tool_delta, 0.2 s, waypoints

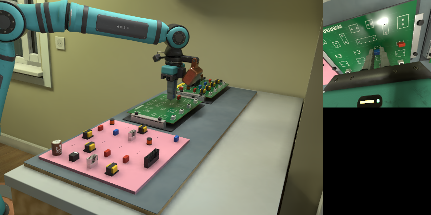R 55 340 1103, 0 100 0, 46 0 89, 17. Camera 409, 2 33 94, 100 -5 0

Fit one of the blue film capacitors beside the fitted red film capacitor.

R499500506499500500483
